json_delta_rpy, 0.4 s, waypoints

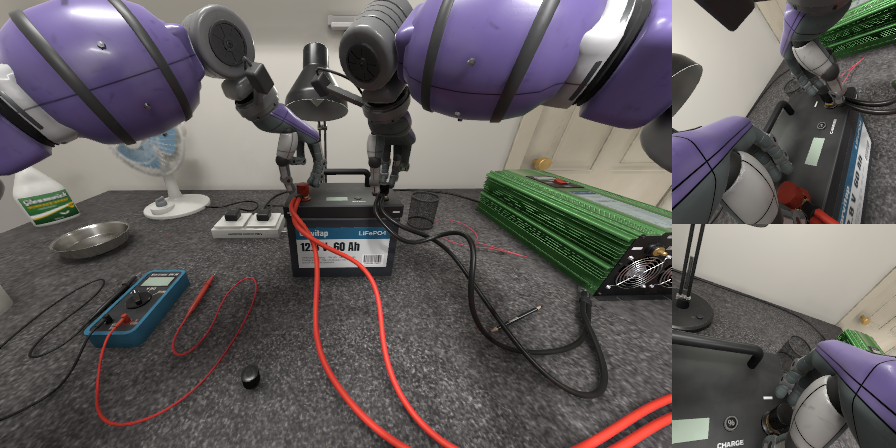R 617 -89 209, 0 1 -100, 84 -54 -1, 40, tips 15 19 124, 24 74 126, 6 75 125, -10 40 66. L 614 64 213, 1 0 -100, -74 67 0, 40, tips 16 -19 124, 24 -74 125, 7 -75 125, -10 -40 65. Base. Head 0 29. Camera 202 0 347, 88 0 -48, 0 -100 0

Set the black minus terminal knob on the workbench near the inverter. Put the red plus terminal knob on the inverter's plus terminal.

{"right": {"position": {"x": -3.1, "y": -1.1, "z": 17.3}, "rotation": {"roll": 0.0, "pitch": 0.5, "yaw": -0.5}, "grip": 0.39, "thumb": {"thumb_x": 0.0, "thumb_y": 2.0, "thumb_z": 0.0}, "index": {"index_x": 0.0, "index_y": -2.0, "index_z": 0.0}, "middle": {"middle_x": 0.0, "middle_y": -2.0, "middle_z": 0.0}, "ring": {"ring_x": 0.0, "ring_y": 0.0, "ring_z": 0.1}}, "left": {"position": {"x": -1.9, "y": 5.1, "z": 24.0}, "rotation": {"roll": 0.0, "pitch": 0.0, "yaw": 1.0}, "grip": 0.39, "thumb": {"thumb_x": -0.4, "thumb_y": -1.7, "thumb_z": 0.0}, "index": {"index_x": -1.0, "index_y": 2.0, "index_z": 0.0}, "middle": {"middle_x": -0.7, "middle_y": 2.0, "middle_z": 0.0}, "ring": {"ring_x": 0.0, "ring_y": -0.4, "ring_z": -0.1}}, "base": {"forward": 0.0, "left": -0.1, "turn_left": 0.0}}
